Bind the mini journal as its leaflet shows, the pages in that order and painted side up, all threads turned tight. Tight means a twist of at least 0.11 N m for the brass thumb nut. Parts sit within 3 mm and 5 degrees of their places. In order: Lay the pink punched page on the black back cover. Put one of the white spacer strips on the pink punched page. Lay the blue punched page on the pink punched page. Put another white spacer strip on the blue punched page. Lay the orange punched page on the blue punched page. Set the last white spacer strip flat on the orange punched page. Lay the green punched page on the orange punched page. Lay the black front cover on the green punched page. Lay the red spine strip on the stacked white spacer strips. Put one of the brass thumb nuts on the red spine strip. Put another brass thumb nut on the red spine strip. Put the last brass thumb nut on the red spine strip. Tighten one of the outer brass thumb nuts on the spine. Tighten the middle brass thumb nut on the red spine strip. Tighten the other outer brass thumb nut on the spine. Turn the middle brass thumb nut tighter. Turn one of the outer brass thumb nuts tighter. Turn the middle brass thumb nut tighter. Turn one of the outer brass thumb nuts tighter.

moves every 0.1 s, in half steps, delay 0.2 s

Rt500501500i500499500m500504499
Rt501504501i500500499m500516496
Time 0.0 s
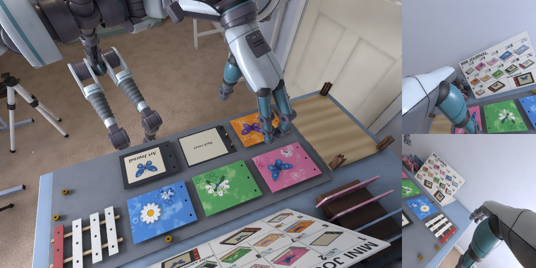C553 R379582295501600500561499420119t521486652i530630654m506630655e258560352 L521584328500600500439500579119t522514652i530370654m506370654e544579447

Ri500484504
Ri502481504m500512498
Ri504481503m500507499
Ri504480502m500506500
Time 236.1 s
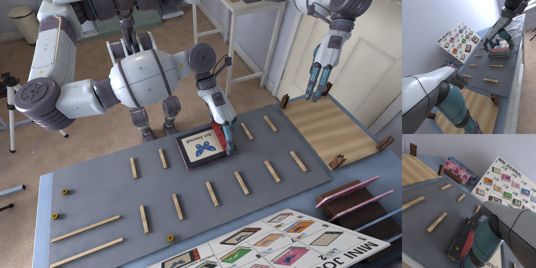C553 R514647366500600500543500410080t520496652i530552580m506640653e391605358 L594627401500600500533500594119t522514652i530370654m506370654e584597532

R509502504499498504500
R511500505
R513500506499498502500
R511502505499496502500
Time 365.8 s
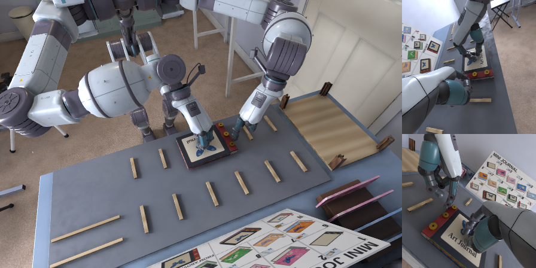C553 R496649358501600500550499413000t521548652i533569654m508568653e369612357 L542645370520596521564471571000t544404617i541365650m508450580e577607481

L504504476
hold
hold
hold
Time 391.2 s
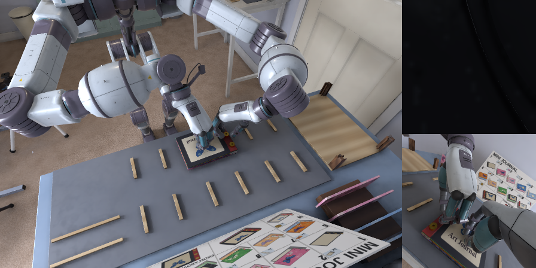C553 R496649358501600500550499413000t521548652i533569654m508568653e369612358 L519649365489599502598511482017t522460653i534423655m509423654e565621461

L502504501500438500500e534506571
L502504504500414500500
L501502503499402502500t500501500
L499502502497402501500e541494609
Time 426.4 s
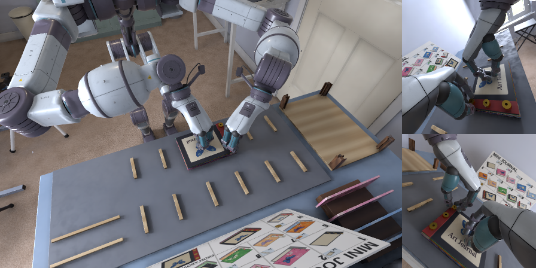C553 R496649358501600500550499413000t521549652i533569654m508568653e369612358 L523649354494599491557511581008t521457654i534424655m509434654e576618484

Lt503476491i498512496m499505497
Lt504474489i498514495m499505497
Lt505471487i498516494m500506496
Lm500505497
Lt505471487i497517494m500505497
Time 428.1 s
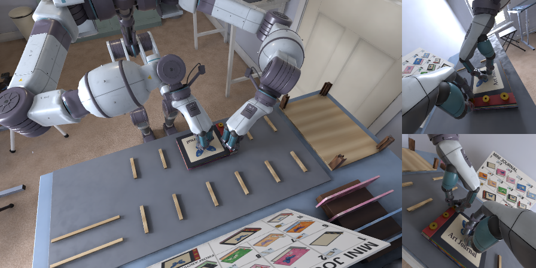C553 R495649358501600500550499413000t521549652i533569654m508568653e369612358 L524649354492599493573511568000t521452652i534424654m508442650e574619480

L496502492502534501500
L496502492502534501500
L497500493500532500500
L497500493500526500500
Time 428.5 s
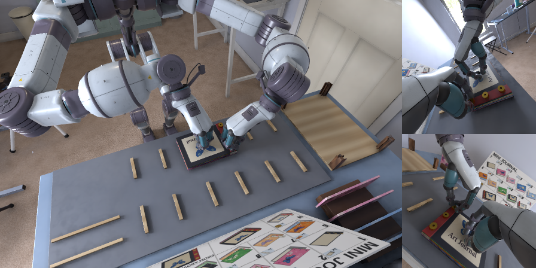C553 R495649358501600500550499413000t521549652i533569654m508568653e369612358 L523649353490599495586511549000t521452652i534424654m508442650e572619473

L496502495500518500500
L496502495500512500500
L496502495503512499500e494490484
L496502495503512499500
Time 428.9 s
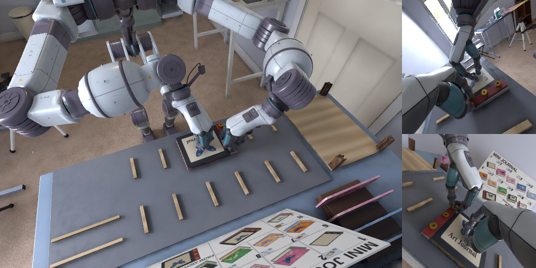C553 R495649358501600500550499413000t521549652i533569654m508568653e369612358 L523649353490599496594511533000t522452652i534424654m508442649e569620467

L496500495500512500500
hold
L498502496500504500500
hold
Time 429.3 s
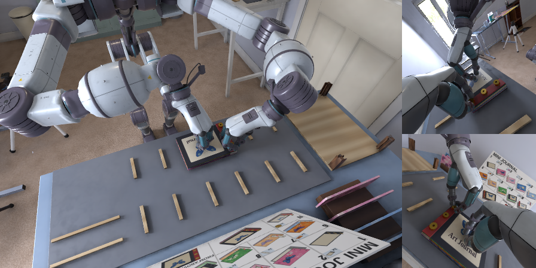C553 R495649358501600500550500413000t521549652i533569654m508568653e369612358 L523649353490599497596511526000t522453652i534424654m508443649e568618465

hold
L501502498500500500500
hold
hold
hold
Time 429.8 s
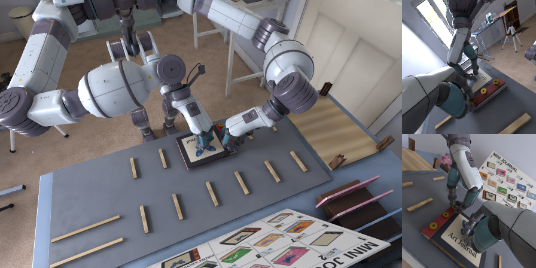C553 R495649358501600500550500413000t521549652i533569654m508568653e369612358 L523649353490599497596511525000t522452652i534423654m508443649e568618465

L502504497500500500500
hold
L501502498
Lt503471488i497521493
hold
L502504497500500500500
hold
Lt503472488
Li497522492m499505498
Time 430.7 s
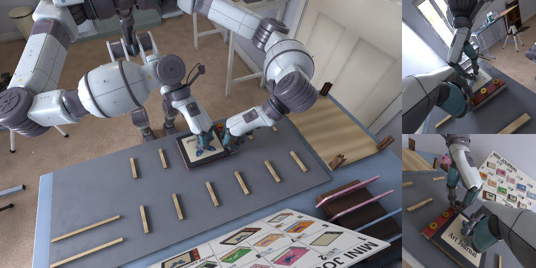C553 R495649358501600500550499413000t521549652i533569654m508568653e369612358 L523649353490599497596511526000t522451653i534422655m508443649e568619465

Lt502483493i498514496m499502499
Lt501498499i499502500m499499500
Lt500501500i499499500m500498500
Lt500501500m500498500
Lt500501499i500499499m500498500
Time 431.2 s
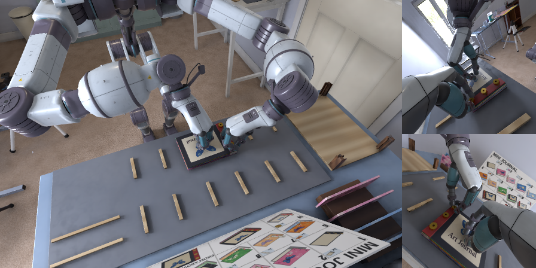C553 R495649358501600500550499413000t521549652i533569654m508568653e369612358 L523649353490599496596511526000t523453653i534421656m507442649e568619465

Lm501498500
Lt500504500i500496500m501496501
Lt499509501i500493500m502487503
Li500495500m501485504
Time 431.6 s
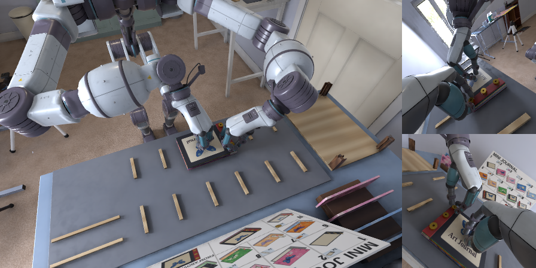C553 R495649358501600500550499413000t521549652i533569654m508568653e369612358 L523649353490599497596511526004t523455652i534420655m508440649e568619465

Lt499505501i500499500m501487504
Li500503500m500493502
Lm500496501
Li500503500
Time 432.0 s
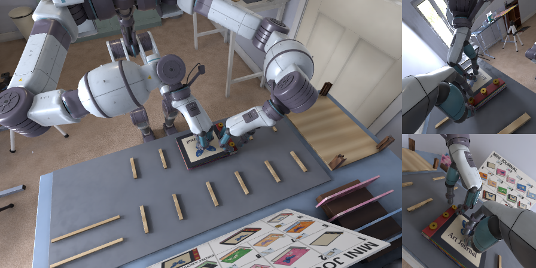C553 R495649358501600500550499413000t521549652i533569654m508568653e369612358 L523649353490599497596511526023t522463653i534415655m509424654e568619465

Li500503500
Li500503500
Li500503500
hold
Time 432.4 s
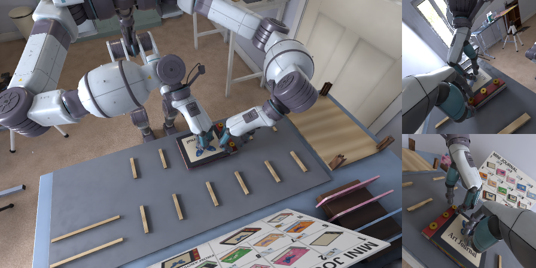C553 R495649358501600500550499413000t521549652i533569654m508568653e369612358 L523649353490599497596511526022t522463654i534419655m509422654e568619465

L499496497502502501500
L498482496502504501500
L496472499502500501500i499501499
L494476506500492500500
L493486517500484500500
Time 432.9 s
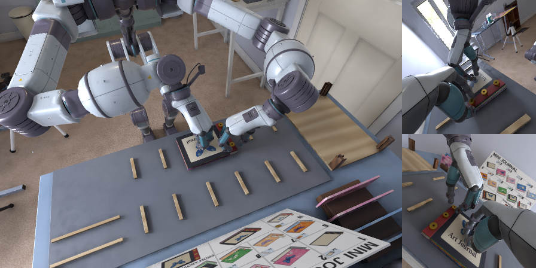C553 R496649358501600500550499413000t521549652i533569654m508568653e369612358 L523647353490599497596511525021t522463654i534421655m509422654e568618464

L492494526500476500500
L489500531502470501500
L488502533502468501500
L488504533499468502500e526494565
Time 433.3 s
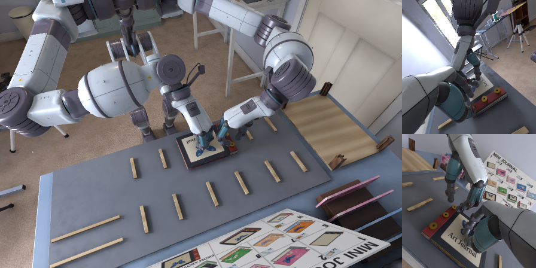C553 R495649358501600500550499413000t521549652i533569654m508568653e369612358 L521643356490599496593510535021t522463654i533422654m509422654e571617470

L488504533499468502500
L488502533499468502500
L488504533499468502500
L488504533499470502500
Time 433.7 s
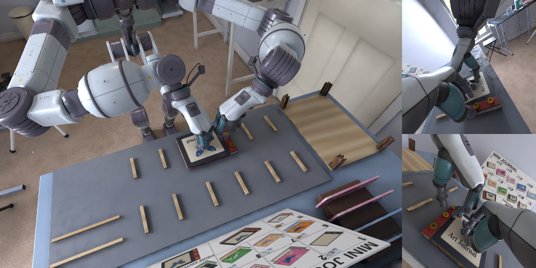C553 R495649358501600500550499413000t521549652i533569654m508568653e369612358 L518643363492599494582510556021t522463654i533422654m509421654e576616483

L488504533502470501500
L490504529502472501500
L492508523500476500500
L494514516500482500500
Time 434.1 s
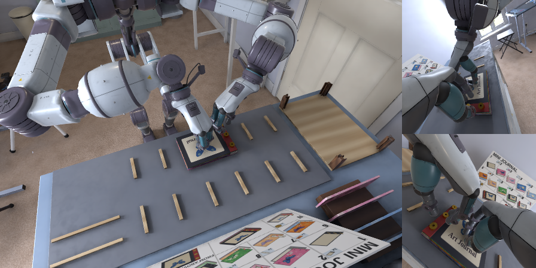C553 R495649358501600500550499413000t521549652i533569654m508568653e369612358 L515643371493599492568511573021t522463654i533422654m509421654e579615494

L498520506
L501526498e502500508
L502526497
L502520497
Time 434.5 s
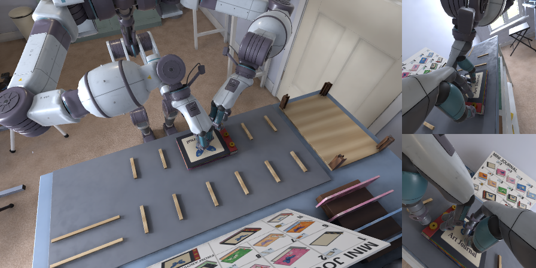C553 R495649358501600500550499413000t521549652i533569654m508568653e369612358 L514645375494599491557511581021t522463654i533422654m509421654e581614500

hold
L502506497
hold
hold
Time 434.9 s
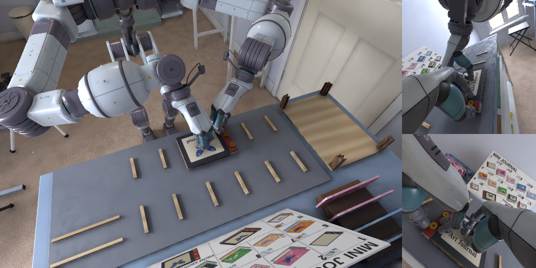C553 R495649358501600500550499413000t521549652i533569654m508568653e369612358 L514649375494599491557511581021t522463654i533422654m509421654e581615501

L507504497t500496500i501501501m500503500
L509504497499500502500t500494500i501503501m500505500
L508504496t500494500i500504500
Lt500494500i500507500m500505500
Lt500499500i500506500m500505500
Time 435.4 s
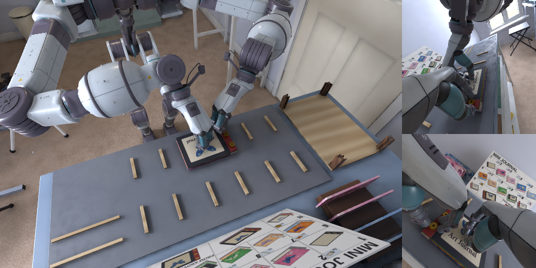C553 R495649358501600500550499413000t521549652i533569654m508568653e369612358 L515649375493599491557511581014t522459654i534423655m509425654e581615501

Li500501499m500505500
Lt500500499i499500499m500505500
Lm500505500
Lt500491498i499506499m499502499
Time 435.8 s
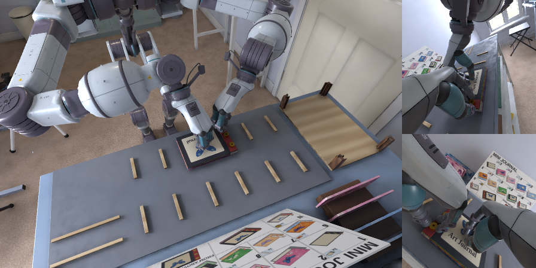C553 R495649358501600500550499413000t521549652i533569654m508568653e369612358 L515649375493599491557511581010t521459654i534426655m509431655e581615502

L502504497500502500500t502479494i498512497m499506496
L502504497500514500500t503468488i497518494m499510493
L501504496500528500500t505467486i497519493m499511494
L500502493500536500500i496521492m499508496
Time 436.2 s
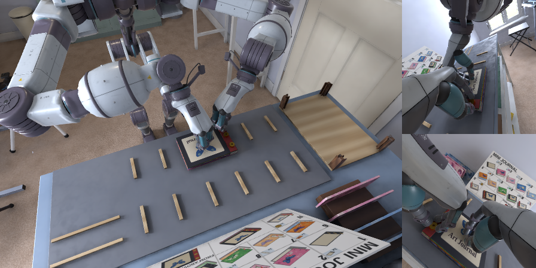C553 R495649358501600500550499413000t521549652i533569654m508568653e369612358 L515649375493599491559511580003t520455653i534426655m509437652e581615502

L501502491502538501500t508470487
L501502491502540501500
L500502493500540500500m499507496
L500502493500538500500
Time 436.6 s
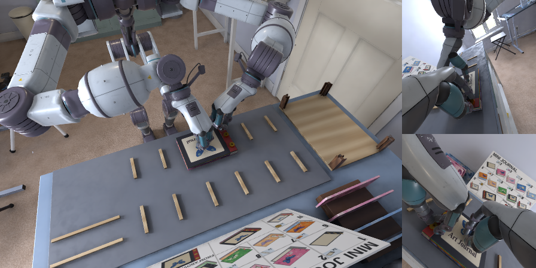C553 R495649358501600500550499413000t521549652i533569654m508568653e369612358 L515649375491599493577512563000t518453652i534426655m508440650e579617497

L500502493502538501500e490502457
L500502493503538499500t509470487i496522491
L500502493501538498500
L498502492501538498500
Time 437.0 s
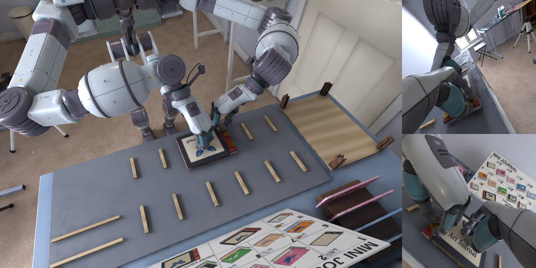C553 R495649358501600500550499413000t521549652i533569654m508568653e369612358 L515649374489599495591512539000t518452652i533426655m507440650e577619490

L500502493502536501500
L500502493502522501500
hold
L501502496501502498500
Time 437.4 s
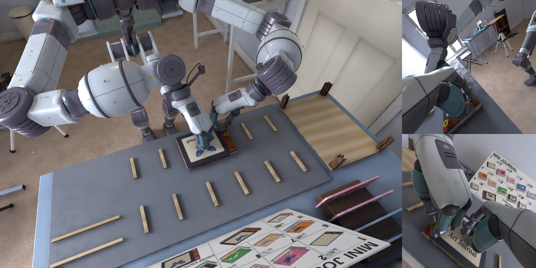C553 R495649358501600500550499413000t521549652i533569654m508568653e369612358 L514649374488599498598512515000t519453652i533426655m507441650e574620481

hold
hold
Lt507477492i498518494m500505498
Lt502492498i500506498m500502499
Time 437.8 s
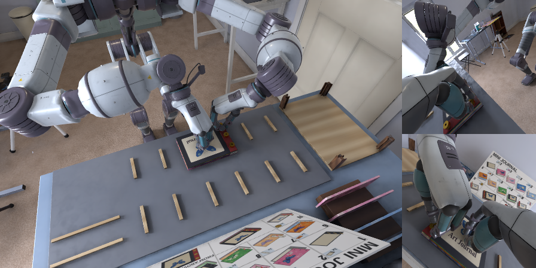C553 R495649358501600500550499413000t521549652i533569654m508568653e369612358 L514649374489599499598511514000t519453653i533426656m508441650e574620479

Lt500501500i499500500m500499500
Li499499500
Li499499500m500499500
Lt500500499i500499500m500499500
Lt500502499i499497499m500497500
Lt501506500i500494499m500489502
Lt502508500m501486503
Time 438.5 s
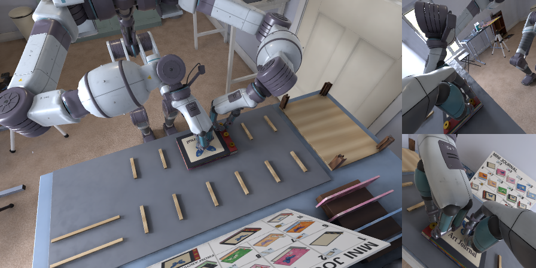C553 R495649358501600500550499413000t521549652i533569654m508568653e369612358 L514649374489599499598511514004t519456653i533423656m508439650e574620479

Lt502505501i501498500m501488503
L502502497500498500500i501502500m501492502
L502504497500482500500i501504500
L503504499500462500500e516494544
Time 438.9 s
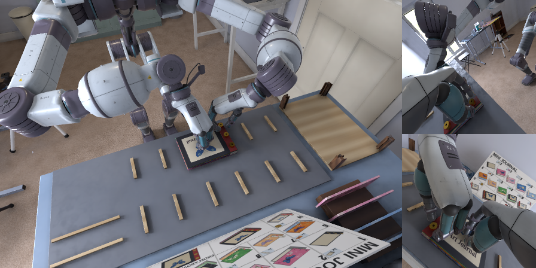C553 R495649358501600500550499413000t521549652i533569654m508568653e369612358 L514649374489599499598511514021t520463653i533418655m508425653e574620479

L505504503500442500500
L505502503500430500500
L503502502499424502500e525480579
L502502501497428501500
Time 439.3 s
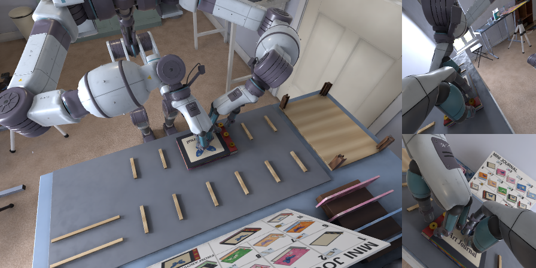C553 R495649358501600500550499413000t521549652i533569654m508568653e369612358 L515649374491599496590510543020t521463653i534422655m509422654e577618487

L502502501497444501500
L502504501497462501500
L501504498
L502502497499494502500
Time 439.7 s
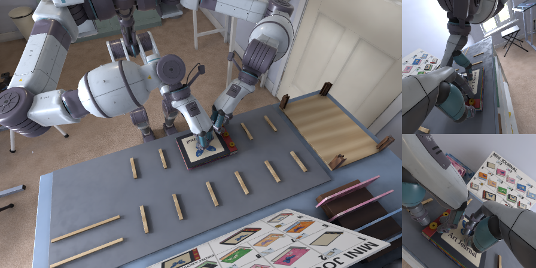C553 R495649358501600500550499413000t521549652i533569654m508568653e369612358 L515649375493599492561510578020t521463653i534422655m509422654e580615499

hold
hold
L501504498t501498500i500503500m500501501
Lt501495500i500506500m500504501
Li500506500
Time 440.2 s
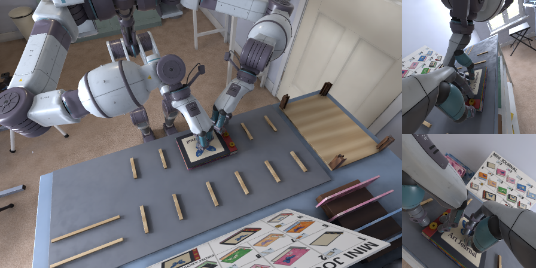C553 R495649358501600500550499413000t521549652i533569654m508568653e369612358 L515649375493599491557511581020t521463653i534422655m509422654e581615501

Lt500495500i500507500m500506500
Lt500496500i500501499m500506499
Lt500501500m500506500
Lm500505500
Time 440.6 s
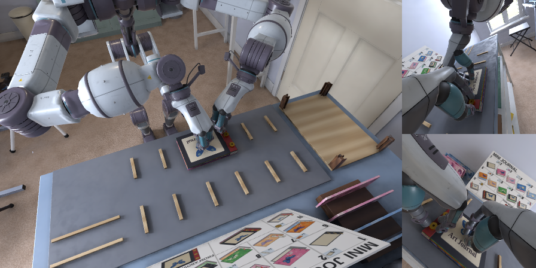C553 R495649358501600500550499413000t521549652i533569654m508568653e369612358 L515649375493599491557512581011t522458653i534426656m509427655e581615502

Lm500505500
Lt501487496i498507498m500504497
Lt502478494i498511497m499506496
Lt501483495i498509497m500503497
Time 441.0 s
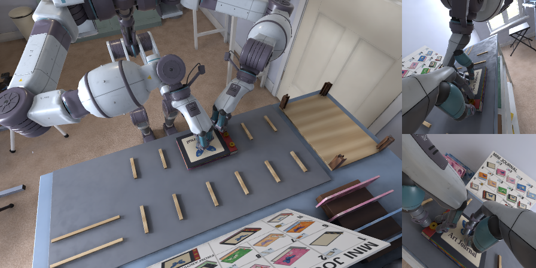C553 R495649358501600500550499413000t521549652i533569654m508568653e369612358 L515649375493599491557511581009t521459653i534426655m509434655e581615502

Li498510497
Lt503483494i498513496m500502499
Lt504479492i498514495m499503498
Lt504476491i497516494m499504498
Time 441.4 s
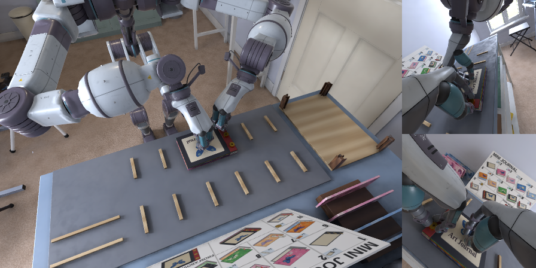C553 R495649358501600500550499413000t521549652i533569654m508568653e369612358 L515649375493599491557511581002t520454653i534426655m509438651e581615502

Lt505473489i496517493m499505497
L501502496500502500500t506471488i496519493m500506497
L502502494500516500500
L500502493500530500500t507470487i496520492m500506497
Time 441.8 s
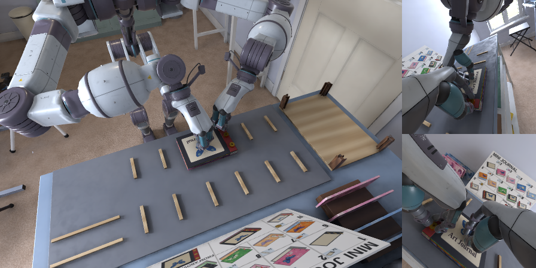C553 R495649358501600500550499413000t521549652i533569654m508568653e369612358 L515649375493599491557511581000t520453652i534426655m508441650e581615502

L500502493500536500500i495521492
L500502493500538500500e492504468
L498502492502538501500
L500502493502538501500
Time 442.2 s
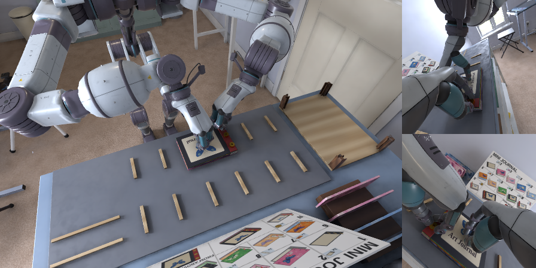C553 R495649358501600500550499413000t521549652i533569654m508568653e369612357 L515649375492599492570511570000t520453652i534426655m509442650e580616499

L498502492500538500500
L498502492500538500500
L498502492502538501500i497523491
L500502493503538499500e487498451
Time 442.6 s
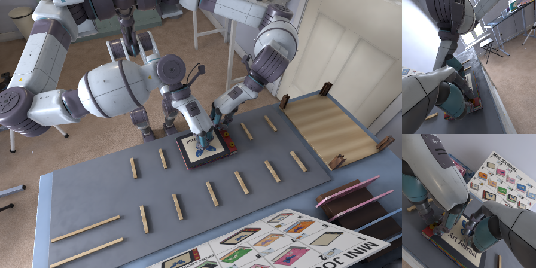C553 R495649358501600500550499413000t521549652i533569654m508568653e369612358 L515649374490599494586512549000t520453652i533425655m509442650e578617492

L497502493503540499500
L497502493500536500500
L499500494500524500500
hold
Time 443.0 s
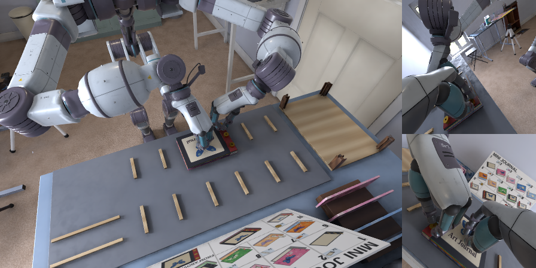C553 R495649358501600500550499413000t521549652i533569654m508568653e369612358 L515649374489599497597511524000t521453652i534426655m509442650e575618483

hold
Lt504477492i497518494m499504498
Lt501492497i499506498m500501499
Lt500501500i500499500m500499500
hold
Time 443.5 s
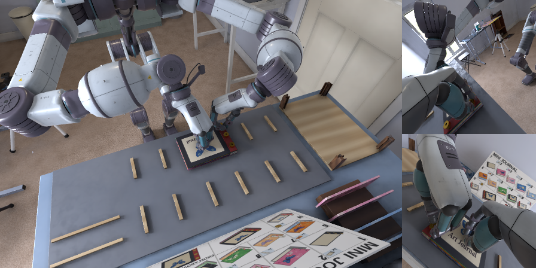C553 R495649358501600500550499413000t521549652i533569654m508568653e369612358 L514649374489599498598511513000t521454653i534425656m508442650e574619479

Li500499500m500499500
Lt500500499i500499500m500498500
Lt500502499i500497499m500497500
Lt500506500i499495499m501489502
Lt501508500i500496499m501485503
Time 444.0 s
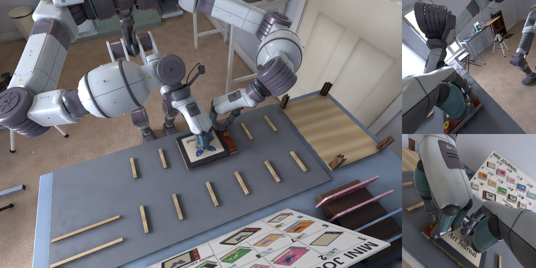C553 R495649358501600500550499413000t521549652i533569654m508568653e369612358 L514649374489599498598511513004t521456653i534423656m508441650e574619479

Lt501505501i500499500m501486504
L502504497502496501500t501501501i500502500
L504504498502482501500m500496502
L503504499500464500500t500499500
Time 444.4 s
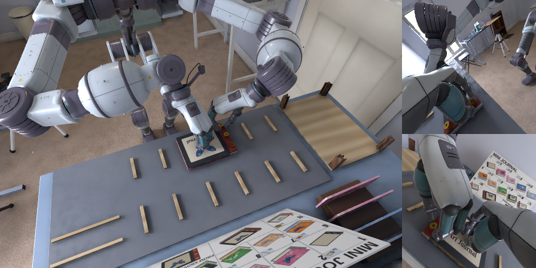C553 R495649358501600500550499413000t521549652i533569654m508568653e369612358 L514649374489599498598511513020t521463653i534419655m509426653e574618479

L503504502500442500500i500501500
L503504502500428500500e526482580
L503502502498424499500
L503502502497430501500
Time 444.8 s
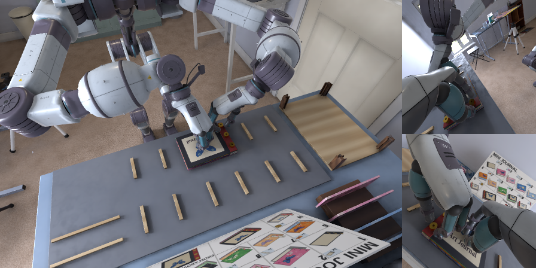C553 R495649358501600500550499413000t521549652i533569654m508568653e369612358 L514649374490599497592511537020t522462653i533421655m509422654e577618487

L502504501497446501500
L503504499497462501500
L501502498499480502500
hold
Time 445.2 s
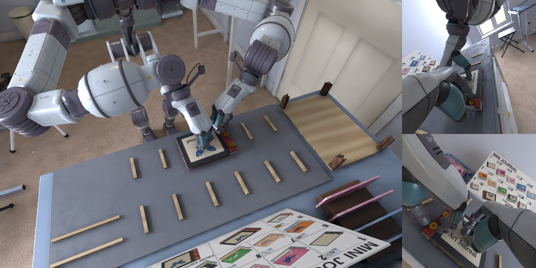C553 R495649358501600500550499413000t521549652i533569654m508568653e369612358 L515649375493599492564510576020t521462653i533422655m509422655e580614500

hold
hold
Lt500497500i500504500m500504500
Lt500496500i500505500m500505500
Lt500496500i500506500m500505500
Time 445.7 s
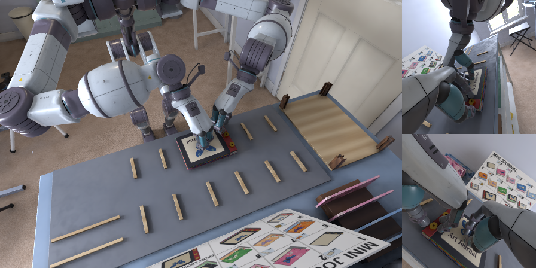C553 R495649358501600500550499413000t521549652i533569654m508568653e369612358 L515649375493599491557511581020t521462653i533422655m509422655e581614502

Lt500496500i500503500m500505500
Lt500496500i500500499m500505500
Lt500501500i500500499m500506500
Lm500506500
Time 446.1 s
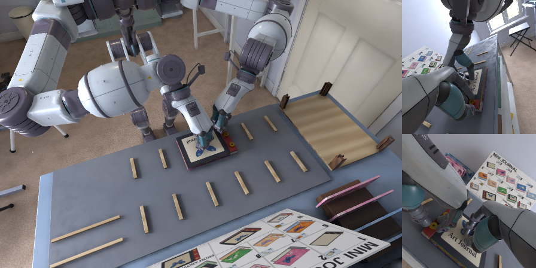C553 R495649358501600500550499413000t521549652i533569654m508568653e369612358 L515649375493599491557511581011t522459653i534426655m509428655e581614502

Lt500493498i499505499m499502498
Lt502481494i498511497m499506496
Lt502479494i498511497m499506496
Lt502486496i499509498m500503499
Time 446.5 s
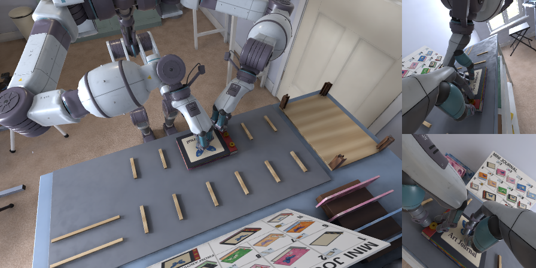C553 R495649358501600500550499413000t521549652i533569654m508568653e369612358 L515649375493599491557511581008t521458653i534426655m509435654e581614502

Lt503484495i498511496m500501499
Lt503482493i498513495m500502498
L501504496t504478492i497515495m499503498
Lt504475490i497516494m499504498
